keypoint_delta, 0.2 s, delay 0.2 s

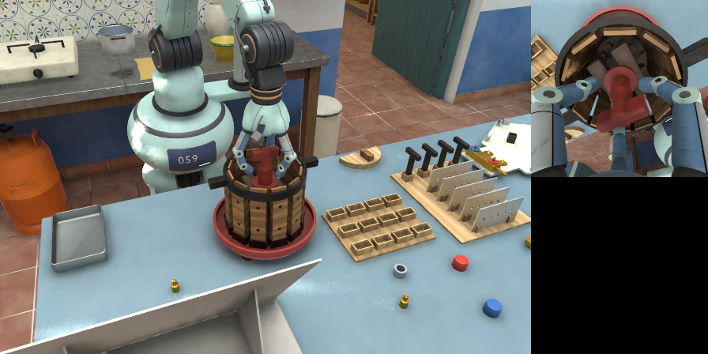R 5 500 728, 0 100 0, -76 1 65, 57, tips 0 -38 146, 31 18 146, -31 18 146. Base. Camera 687, 0 59 81, 100 -1 0

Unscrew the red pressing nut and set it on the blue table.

R500525500475500521525500479t500519496i477486493m523487493 B500500500
